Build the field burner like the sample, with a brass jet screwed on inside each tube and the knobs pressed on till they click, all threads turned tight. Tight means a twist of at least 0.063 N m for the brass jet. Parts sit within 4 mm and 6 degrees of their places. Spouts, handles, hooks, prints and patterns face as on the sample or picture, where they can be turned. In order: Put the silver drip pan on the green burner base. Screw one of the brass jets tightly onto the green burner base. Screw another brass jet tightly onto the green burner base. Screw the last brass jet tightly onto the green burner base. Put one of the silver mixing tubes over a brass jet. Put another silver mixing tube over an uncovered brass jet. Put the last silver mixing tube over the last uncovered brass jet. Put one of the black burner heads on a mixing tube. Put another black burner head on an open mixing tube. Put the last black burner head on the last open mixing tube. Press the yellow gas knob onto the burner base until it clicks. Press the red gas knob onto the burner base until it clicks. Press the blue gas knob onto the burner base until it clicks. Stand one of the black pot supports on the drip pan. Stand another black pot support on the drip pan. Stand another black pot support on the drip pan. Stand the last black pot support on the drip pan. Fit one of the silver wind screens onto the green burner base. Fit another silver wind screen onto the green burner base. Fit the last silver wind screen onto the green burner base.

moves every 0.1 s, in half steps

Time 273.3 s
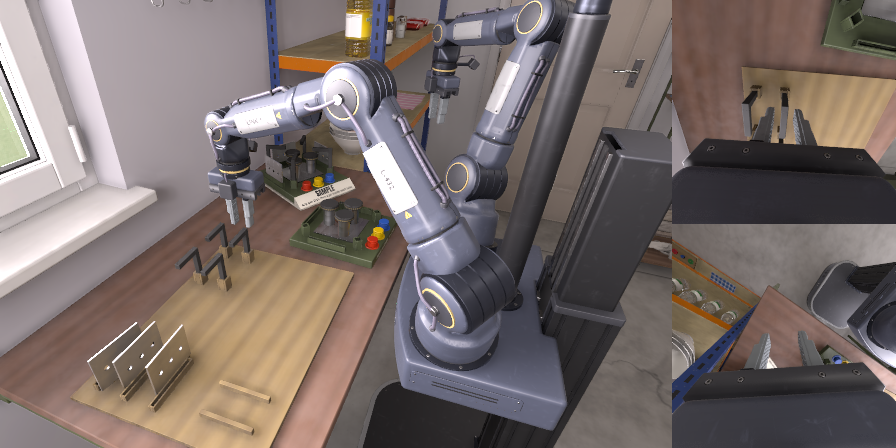C533 R574594540500600500530500404040e603522468 L448626443501600502595499467027e509540402

hold
hold
hold
L502514494504498500500
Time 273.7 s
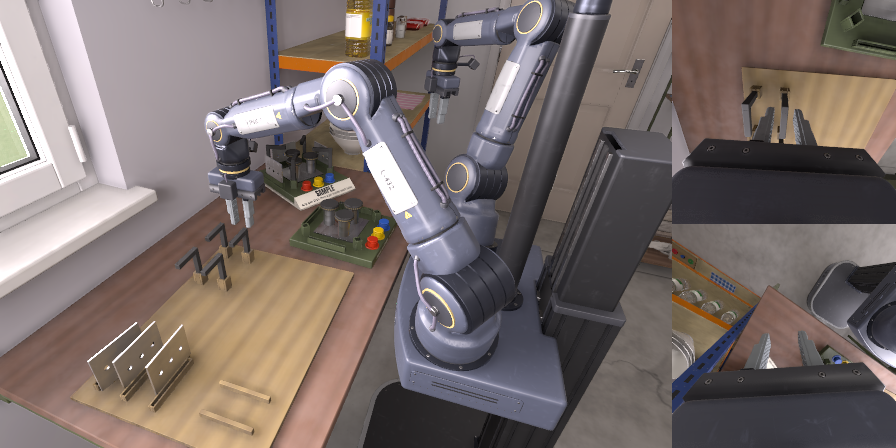C533 R574594540500600500530500404040e603522468 L448626443501600502595499467027e509540402

L502528492506498500500
L502540494
L502544500
L502544500
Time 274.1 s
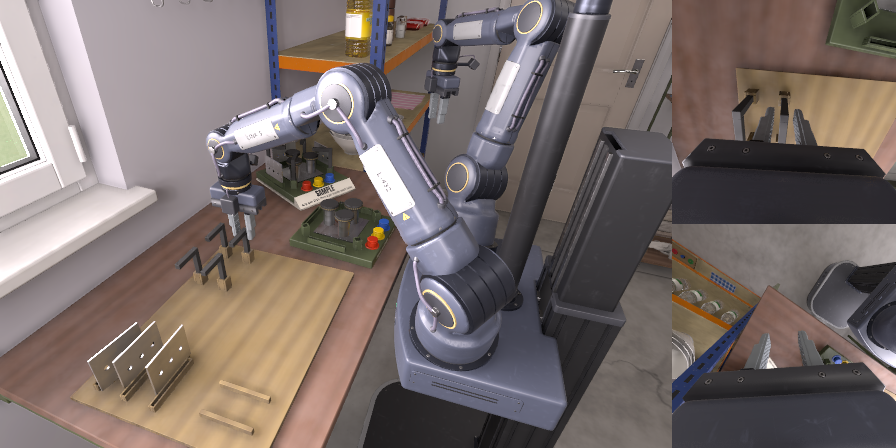C533 R574595540500600500530500404040e603522468 L448635443502600504595500468027e507542402

L502538500
L502526498
L502516498
L502506498
